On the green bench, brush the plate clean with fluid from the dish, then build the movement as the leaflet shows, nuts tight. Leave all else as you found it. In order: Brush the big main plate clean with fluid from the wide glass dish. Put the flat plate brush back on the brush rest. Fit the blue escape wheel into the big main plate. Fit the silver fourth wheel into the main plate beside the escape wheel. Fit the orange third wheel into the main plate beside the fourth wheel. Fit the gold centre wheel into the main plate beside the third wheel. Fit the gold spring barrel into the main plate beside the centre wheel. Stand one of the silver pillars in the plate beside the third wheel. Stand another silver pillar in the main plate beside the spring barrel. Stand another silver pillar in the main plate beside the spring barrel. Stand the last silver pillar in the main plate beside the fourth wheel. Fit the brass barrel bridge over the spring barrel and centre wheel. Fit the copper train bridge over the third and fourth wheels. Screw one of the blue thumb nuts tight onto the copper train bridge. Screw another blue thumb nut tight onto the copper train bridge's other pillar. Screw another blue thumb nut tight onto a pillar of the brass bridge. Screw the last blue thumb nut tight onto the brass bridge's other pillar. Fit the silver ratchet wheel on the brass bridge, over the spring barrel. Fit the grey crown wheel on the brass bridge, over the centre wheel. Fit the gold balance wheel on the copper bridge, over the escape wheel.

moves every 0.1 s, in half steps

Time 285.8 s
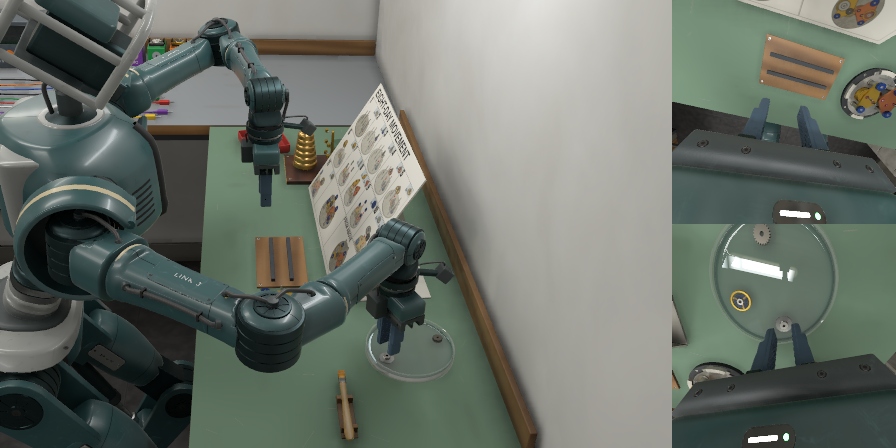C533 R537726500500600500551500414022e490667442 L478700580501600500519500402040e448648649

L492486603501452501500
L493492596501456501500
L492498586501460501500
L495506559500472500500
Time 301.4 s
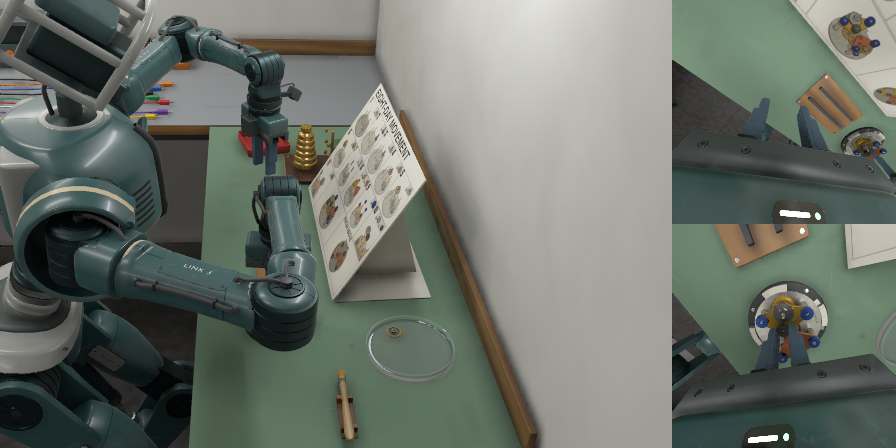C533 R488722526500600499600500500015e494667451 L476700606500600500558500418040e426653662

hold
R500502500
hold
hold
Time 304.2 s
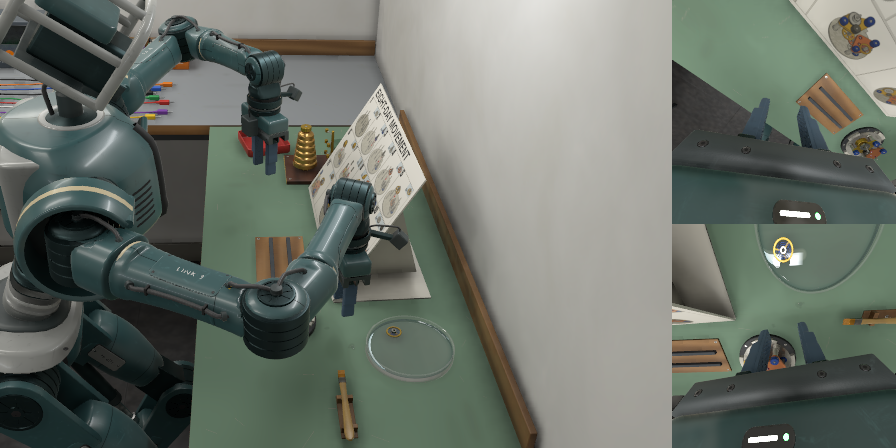C533 R519717515499600500522500402039e492664445 L476700606500600500558500418040e426653662

R551508491499570499500
R548510493499570499500
R547510495500570500500
R544512497500568500500
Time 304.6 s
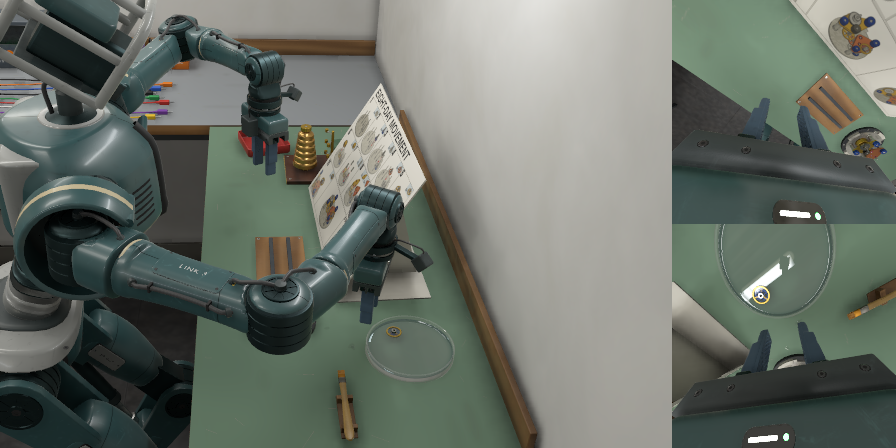C533 R530719513499600500469500405039e493665448 L476700606500600500558500418040e426652662

R538512503500564500500
R531512507500556500500
R527512508499550499500
R522512509499544499500
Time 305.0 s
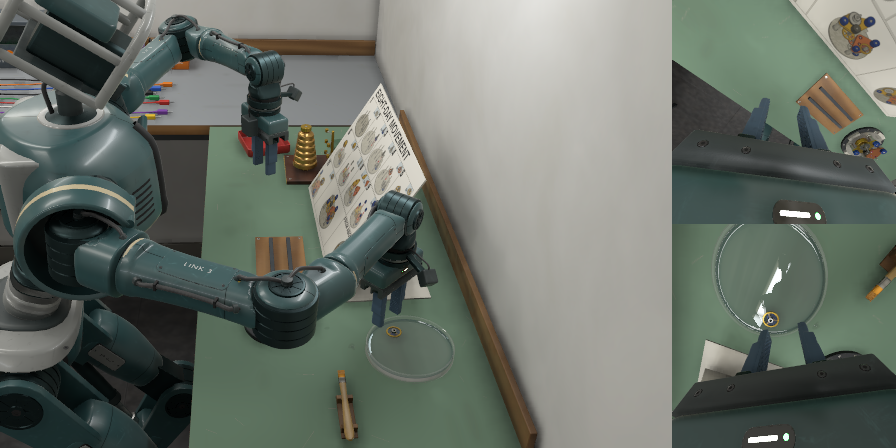C533 R537721514500600500431500428039e494666453 L476700606500600500558500418040e426652662

R518512508500538500500
R514512509500530500500
R510512507500522500500
R505514506500516500500
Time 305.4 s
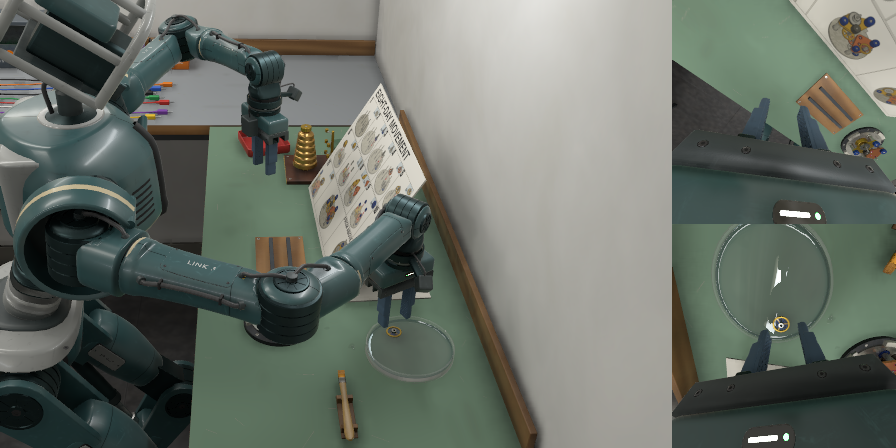C533 R540724516500600500416500446039e495668456 L476700606500600500558500418040e426652662

R503512503500510500500
R501506501
hold
R500502500
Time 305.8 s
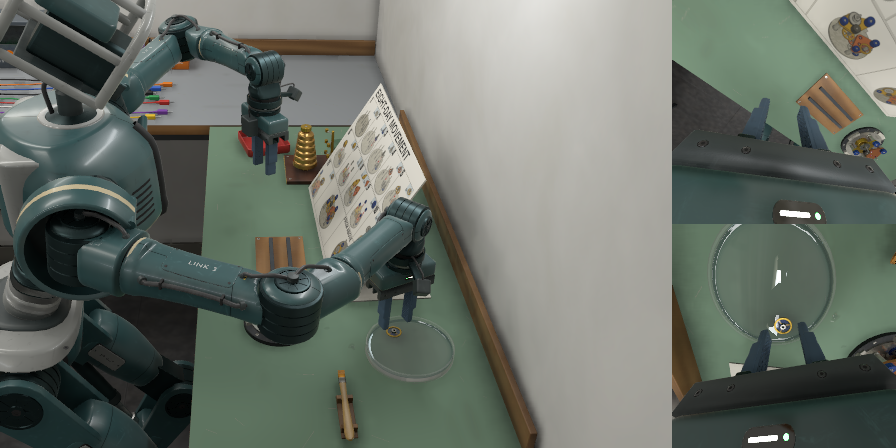C533 R541726516500600500413500450039e495669457 L476700606500600500558500418040e426652662

hold
hold
hold
R503510500
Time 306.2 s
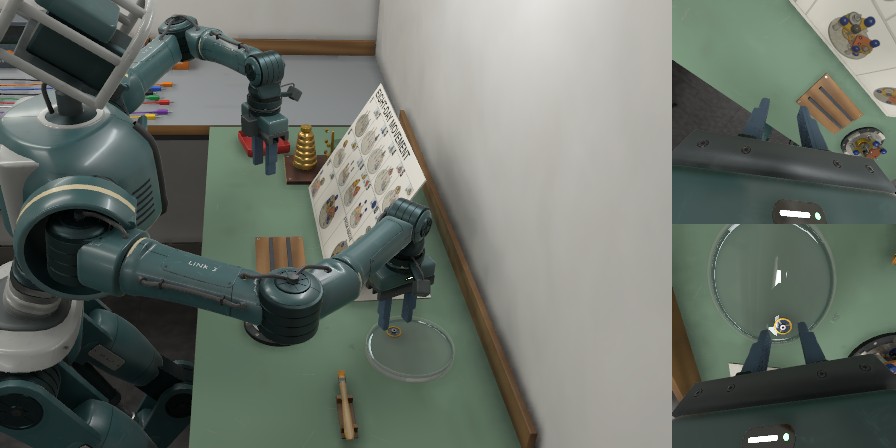C533 R541726516500600500413500450039e495669457 L476700606500600500558500418040e426652662

R503522500
R503528500
R503526500
R500518500
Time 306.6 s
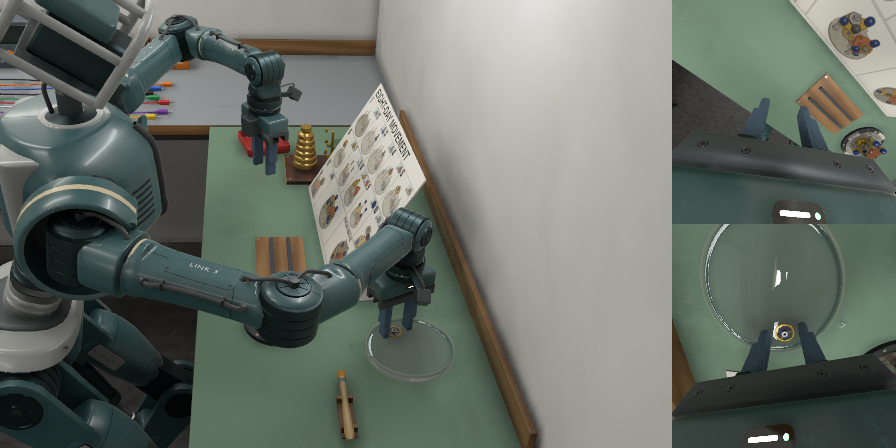C533 R542731516500600500413500450039e495671458 L476700606500600500558500418040e426652662

R500508500
hold
R500500500500500500476
hold
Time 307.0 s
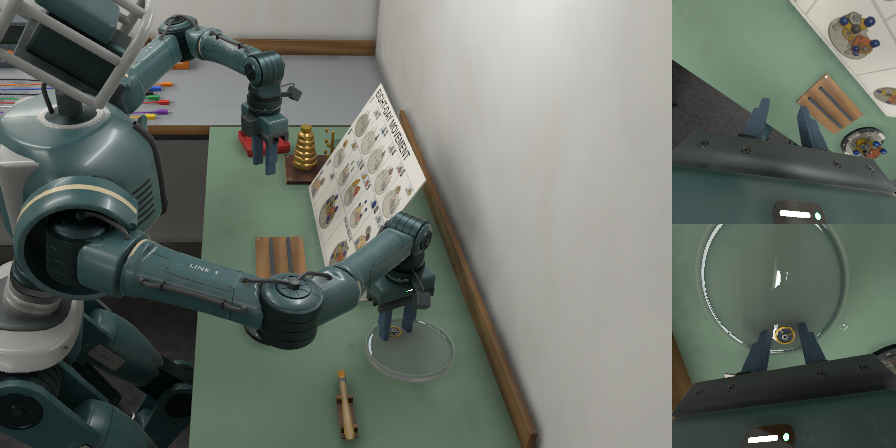C533 R542732516500600500413500450036e495672458 L476700606500600500558500418040e426652662

hold
hold
hold
hold
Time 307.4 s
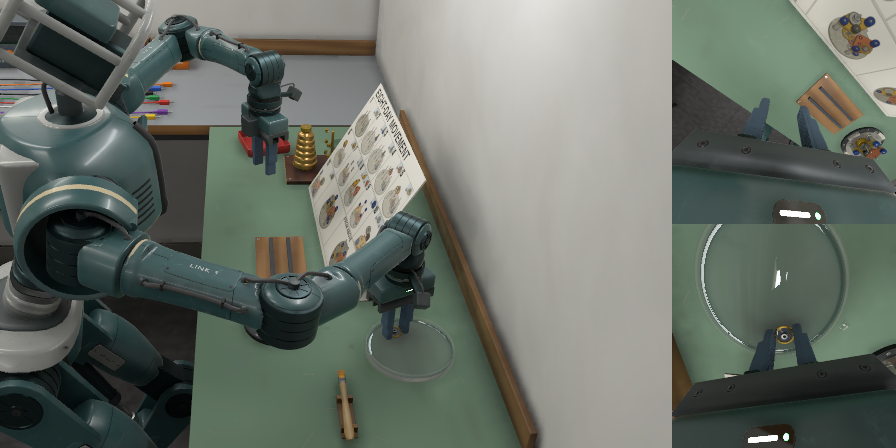C533 R542732516500600500413500450025e495672458 L476700606500600500558500418040e426652662

hold
hold
R500488500
R500472500
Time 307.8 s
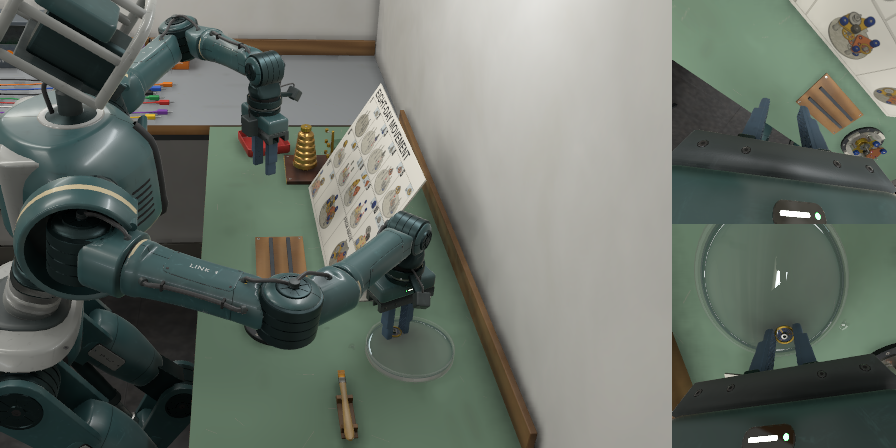C533 R542731516500600500413500450025e495671458 L476700606500600500558500418040e426652662

R500454500
R497440500
R492422500500496500500
R483408499500490500500
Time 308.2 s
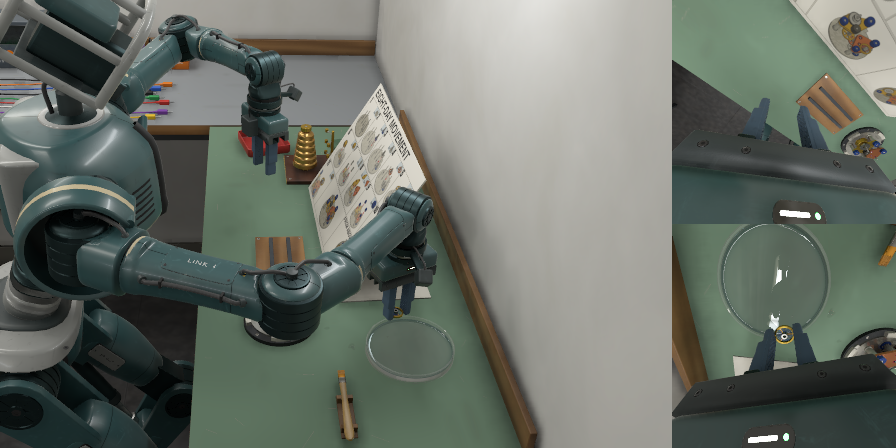C533 R541718516500600500414500449025e496665456 L476700606500600500558500418040e426652662

R466404496500480500500
R446412495499470501500
R422436496499458501500e486466464
R404468496499448501500
